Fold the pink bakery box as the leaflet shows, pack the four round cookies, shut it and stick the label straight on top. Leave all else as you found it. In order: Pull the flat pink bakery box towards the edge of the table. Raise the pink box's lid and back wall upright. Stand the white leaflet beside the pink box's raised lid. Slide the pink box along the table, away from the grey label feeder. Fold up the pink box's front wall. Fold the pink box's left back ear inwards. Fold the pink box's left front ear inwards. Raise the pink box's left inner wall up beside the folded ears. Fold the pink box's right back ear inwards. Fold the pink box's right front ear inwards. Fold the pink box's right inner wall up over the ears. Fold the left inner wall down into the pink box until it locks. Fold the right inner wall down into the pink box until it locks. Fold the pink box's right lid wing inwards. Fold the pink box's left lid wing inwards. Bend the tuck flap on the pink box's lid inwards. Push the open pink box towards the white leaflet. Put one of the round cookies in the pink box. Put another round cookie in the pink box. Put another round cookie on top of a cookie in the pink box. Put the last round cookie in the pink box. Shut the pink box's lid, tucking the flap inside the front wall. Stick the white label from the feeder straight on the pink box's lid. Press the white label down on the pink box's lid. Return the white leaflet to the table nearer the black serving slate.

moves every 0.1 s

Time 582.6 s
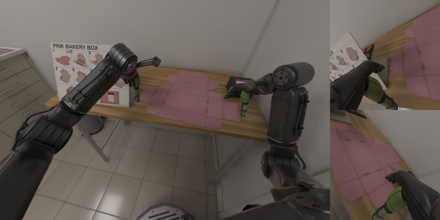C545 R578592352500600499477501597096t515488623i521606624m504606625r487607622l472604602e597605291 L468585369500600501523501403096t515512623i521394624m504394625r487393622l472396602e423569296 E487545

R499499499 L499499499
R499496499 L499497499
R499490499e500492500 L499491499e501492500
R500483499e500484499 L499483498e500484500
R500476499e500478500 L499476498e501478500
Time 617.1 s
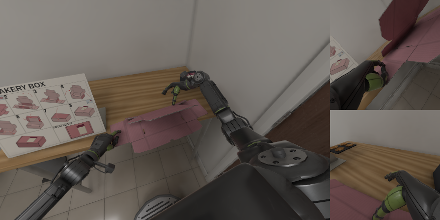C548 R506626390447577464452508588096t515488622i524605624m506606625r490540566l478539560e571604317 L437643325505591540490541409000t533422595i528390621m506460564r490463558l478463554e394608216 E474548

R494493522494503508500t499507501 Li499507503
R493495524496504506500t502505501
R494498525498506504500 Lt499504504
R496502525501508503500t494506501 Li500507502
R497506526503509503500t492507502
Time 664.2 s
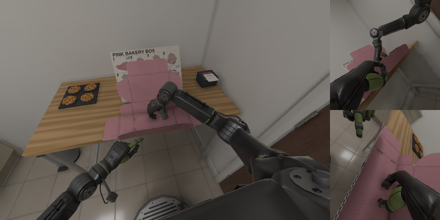C548 R493635361527594523404525510034t515522624i523571625m506571625r490541566l478539560e567600315 L464637313536575556460567437000t533422595i527394623m505460564r490462559l478462555e397612207 E483548

R505496504500502499500i501505501 L458502472500500500500
R508493507500503499500 L463500478
R510492507i500501500 L481499489
R512495504501502500500i500497499
R513499502
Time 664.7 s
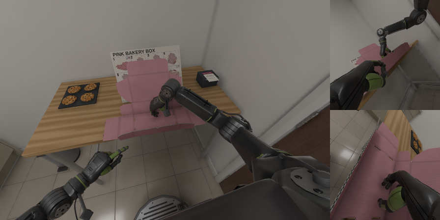C548 R497632364529593522404526513036t515522624i524574626m506571625r490541566l478539560e569599315 L451637304537574556460567438000t533422595i529390622m505460564r490462559l478462555e384594202 E483548

R511504501
R506508500
R503508500
R501504500
Ri500501501
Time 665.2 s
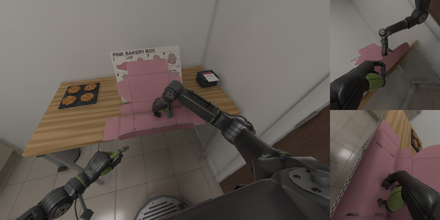C548 R499635365528593523404525514034t515522624i524570625m506571625r490541566l478539560e571600314 L451637304537574556459567438000t533422595i529390622m505460564r490462559l478462555e384594203 E483548

hold
hold
Ri500503501
hold
Ri500504501 L503499500
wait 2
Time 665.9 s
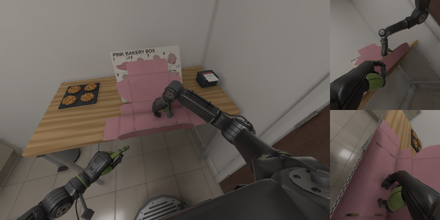C548 R499635365528593523404525514034t515522624i523570625m506571625r490541566l478539560e571600315 L451637304537574556460567438000t533422595i529390622m505460564r490462559l478462555e384594203 E483548

Ri500505501
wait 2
Ri500506501 Lt500504505i499500500m500501502
Lt498522521i498501501m500501520r500500501
Lt492550530i496503502m500481548r501500502l500500501
Ri501506501 Lt488573525i496504503m500451557r500499505l501499503
Lt486567510m501440541r500499504
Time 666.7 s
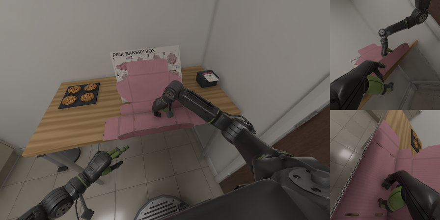C548 R499635365528593523404525514034t515522624i523570625m506571625r490541566l478539560e571600315 L451637304537574556459567438053t524480628i525392624m505432620r490462562l478462557e384594203 E483548

Ri501507501 Lt488545498m501455514r500498504l501499504
Lt493521495m501473500r500499502
hold
Lr500499501
Lr500499501
Ri501507501 Lt500501500r500499501
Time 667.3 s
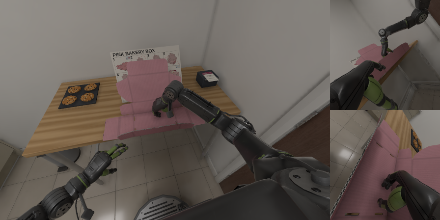C548 R499635365528593523404525514034t515522624i524571625m506571625r490541566l478539560e571600315 L451637304537574556459567438096t515512623i524396625m506393625r490460565l479461560e384594203 E483548

L498498500t500490501i500505500m500507500
L483489503497498498500t500482501i500512500m500513500
Ri501508501 L467480507493495496500t500484501i500510500m500513500
L463478513491494497500t500486500m500513500
L468479520490493498500t500486500i500508499m500512500
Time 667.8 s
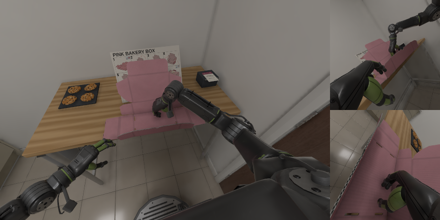C548 R499635365528593523404525514034t515522624i524571625m506571625r490541566l478539560e571600315 L438630308536578550467561428068t515492624i524408626m506410625r490460566l479461560e378583205 E483548

Ri500508502 L476482530489491500500t500487500i500511500m500512500
L484484537488490501500t500488500i500511500m500512500
L489487543487490501500t500498500i500512500m500512500
L490490548487490501500t500499500i500510500m500505500
L491493552486490501500t500499500i500505500m500505500
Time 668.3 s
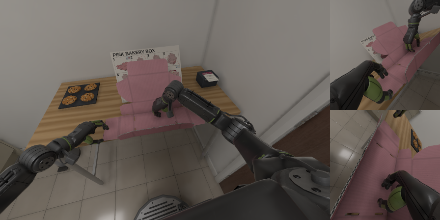C548 R499634365528593523404525514034t515522624i523571626m506571625r490541566l478539560e571600315 L429623330528589536482542411041t515481624i524426626m506426625r490460566l479461560e381594218 E483548

Ri501509501 L492496553485491500500i500504500
L493498553485492498500t500497500i500502500
Ri501509500 L494501552485492497500t500497500i500504500l500500499
L497504550485493497500t500498500i500501500l500500499
Ri501510500 L501507546485494497500l500499500
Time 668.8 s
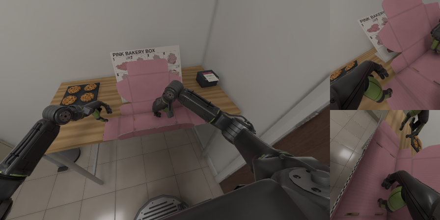C548 R499635364528593522404525514034t515522624i524571625m506571625r490541566l478539560e571600314 L426624357531594513497515401034t515478624i524430626m506428625r490460566l479461559e391598251 E483548

L509511538487495497500i500499500l500500501
L516514530490496497500i500499500
Ri500509502 L520512517494497499500
L521507504496500501500
Ri500509502 L517501493499503502500
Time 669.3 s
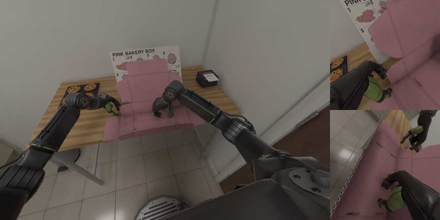C548 R499635364527593522404525514034t515522624i524572625m506571625r490541566l478539560e571600314 L435629367533594500501499400035t515478624i524428626m506428625r490460566l478461560e403595268 E483548

L514496485500506503500
L511492481501509506500
L511489482501512507500
L513489483501513508500
L515490485501513509500
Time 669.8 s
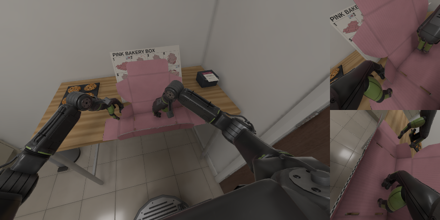C548 R499635364528593522404525514034t515522624i524571625m506571625r490541566l478539560e571600314 L441625358521598496482500402035t515478624i524427626m506428625r490460566l478461560e400595266 E483548

L510494491501508506500
L503497497i500502499
hold
hold
hold
hold
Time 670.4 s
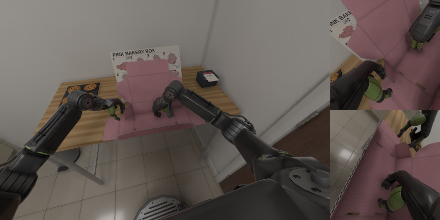C548 R499634364527593522404525514034t515522624i524572625m506571625r490541566l478539560e571600314 L442624356517598496477500403034t515478624i524429625m506428625r490460566l478461560e400594266 E483548

hold
Li501500500
L500499500i501499501
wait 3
L512498495502506505500
L525497492505510510500
L531498494506509510500
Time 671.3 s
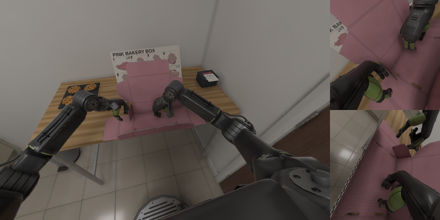C548 R499635364528593522404525514034t515522624i524571625m506571625r490541566l478539560e571600314 L448624355508600499469502405035t515478624i524428626m506428625r490460566l478461560e401594267 E483548

L531501499507505507500i499500500
L530503505508500503500
L528506509508497500500
L524508513508495498500
L519508515508495498500
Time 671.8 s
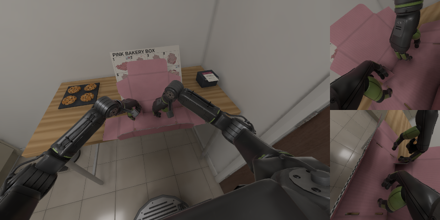C548 R499634364527593522404525514034t515522624i524572625m506571625r490541566l478539560e571600314 L462627360505599514472515405034t515478624i523429626m506429625r490460566l478461560e408599270 E483548

L511505510505497499500
hold
hold
Ri501509501 Lm500499501
hold
hold
Lm500499500
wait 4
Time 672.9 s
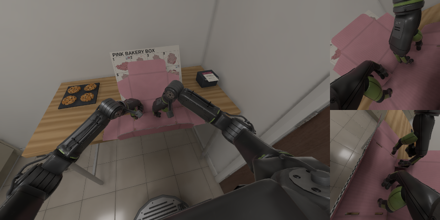C548 R499634364527594523404525514035t515522624i524572625m506571625r490541566l478539560e571600314 L464628362505598517473517405035t515478624i523429626m506428626r490460566l478461560e411601270 E483548

L499500500
hold
hold
hold
L486492497496502501500t500512500i501488499m500487499
L472485494492505502500t500524500i501476499m500471498
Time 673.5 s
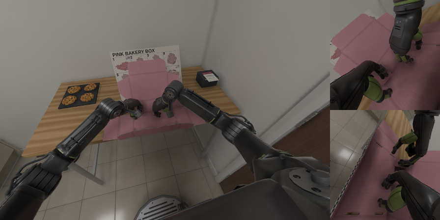C548 R499634364527594523404525514035t515522624i524572625m506571625r490541566l478539560e571600314 L462627361504599514472515405039t515480624i523426626m506426625r490460566l478461560e409600270 E483548

Ri501508501 L464484491491506501500t500531499i500468498m499464498
L465489489492506500500t500524499i500477499m499463495
L469494485496505499500i499486498m500485498e476490486
L474498480501505496500t500505499m500501501
L480501475505505493500i499500500m501509503
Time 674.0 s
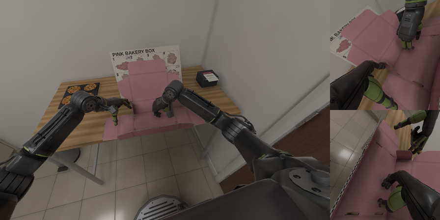C548 R499634364527594523404525514034t515522624i524572625m506571625r490541566l478539560e571600314 L445622354507600505462507408096t515512623i523394624m506387623r490460566l478461560e397593264 E483548

L486503472509505491500i501500500
Ri500508501 L490502471511506489500i501499500m500503501
L493500471512506488500
L497498471511506488500
L501497472511507489500
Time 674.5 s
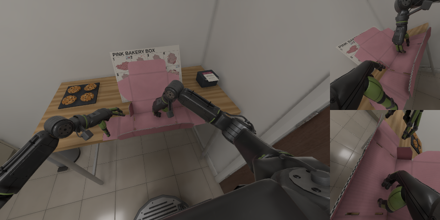C548 R500634364528593523404525514034t515522624i523572625m506571625r490541566l478539560e571600314 L440623339527593523456533417096t515513623i524394624m506393625r490460566l478461560e387597240 E483548

L505497472510509489500
L509499473509510490500
L513499477508510490500
L518498482508511491500
Ri501508501 L521497493507511493500
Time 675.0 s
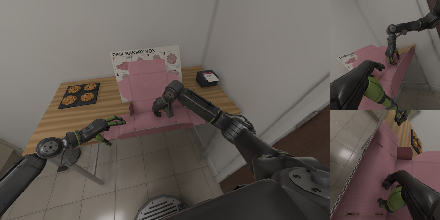C548 R499634365528593523404525514034t515522624i523572625m506571625r490541566l478539560e571600315 L447621326549582531450555433096t515513623i524394624m506393625r490460566l478461560e386600226 E483548

L522496504505510495500
L519495515503509496500
L514493523502508498500
L509492526502510499500
L507492526502512500500
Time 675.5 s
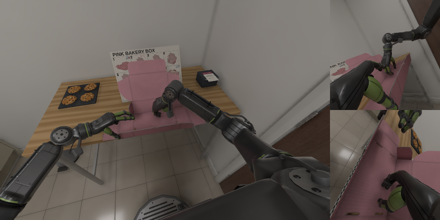C548 R499634365528593523404525514034t515522624i524572625m506571625r490541566l478539560e571600314 L455619335559576527443563447096t515513623i524394624m506393625r490460566l478461560e394607239 E483548

L511492525503513499500t500499500
L514492522503514499500
L510494513502509500500
Lt499497501
L500499499500500500500t499496501
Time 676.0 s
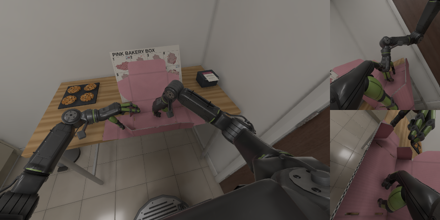C548 R499634364527594523404525514034t515522624i524572625m506571625r490541566l478539560e571599314 L460616343563575518435565460096t516514622i524394624m506393625r490460566l478461560e401605254 E483548

Ri501508502 L500499499
hold
Lt499497501
hold
L502499500
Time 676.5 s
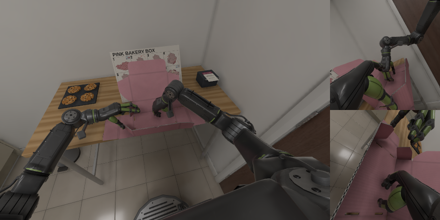C548 R499634364527593523404525514034t515522624i524572626m506571625r490541566l478539560e571599314 L460616343564575518435565460096t515512623i524394624m506393625r490460566l478461560e401605255 E483548

hold
Ri502508500 Lt500499500
Lt500501499
Lt500503498
Ri501508501 Lt500503498
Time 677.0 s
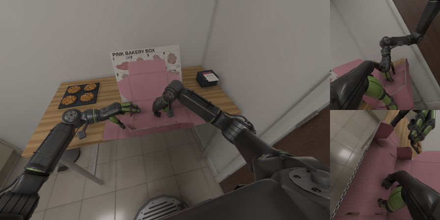C548 R499634365527593523404525514035t515522624i524572625m506571625r490541566l478539560e571599314 L460616343564575518435565460096t515515621i524394624m506393625r490460566l478461560e401605254 E483548

Lt500502499
hold
L502499500
L510499506501504499500
L521498512502507499500
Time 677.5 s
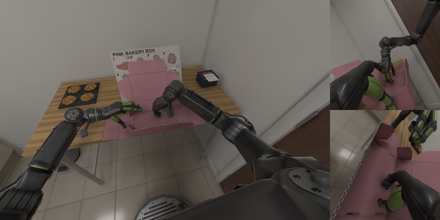C548 R500634365528593523404525514035t515522624i524572625m506571625r490541566l478539560e571600314 L463615345565574516434566463096t514517620i524394624m506393625r490460566l478461560e403605257 E483548

Ri501507501 L528499511503508499500e518496525
L529501506503508499500
L528503499503508498500
L528503493502507498500
L526504488502507498500
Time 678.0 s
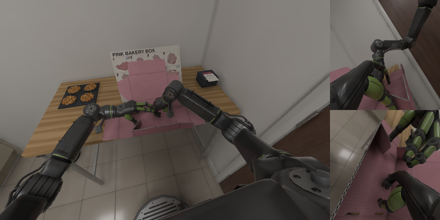C548 R499634364527593523404525514035t515522624i524572625m506571625r490541566l478539560e571600314 L478617345569572510431569476096t514517620i524394624m506393625r490460566l478461560e411606265 E483548

L522504485502507498500
L514502489
Ri500507501 L505500496501501499500
hold
hold
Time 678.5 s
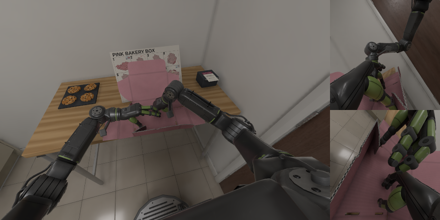C548 R499634364527593523404525514035t515522624i523572625m506571625r490541566l478539560e571600314 L483618342570571508431570482096t514517620i524394624m506393625r490460566l478461560e414608265 E483548

hold
Lt501499501
Ri501506502
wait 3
L486495504498496501500
Ri502507500 L471490507497492502500
L464490504498490502500t501500500
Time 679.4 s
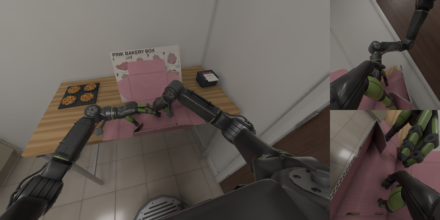C548 R499634364527594523404524514034t515522624i524572626m506571625r490541566l478539560e571600314 L476616344569572510432569476096t515516621i524394624m506393625r490460566l478461560e411607264 E483548

L465493498499490501500t501498501e477496483
L467498491500490499500t500497502
L470500484503489497500t500497502
L473504476506487495500
Ri501506501 L476506471508486493500
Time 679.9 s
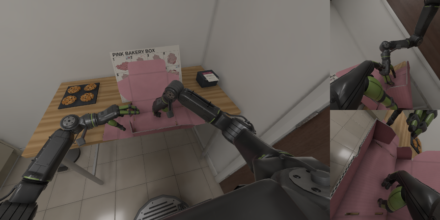C548 R499634364527593523404525514034t515522624i524572625m506571625r490541566l478539560e571600314 L460615340567570524439571465096t515513623i524394624m506393625r490460566l478461560e400609246 E483548

L478507469509486492500
L479507468509486492500
R502504496i501506501 L479508468509487492500
R502504494499499499500 L479510469509487492500e518514449
R502504492 L479516473509488492500e525514458
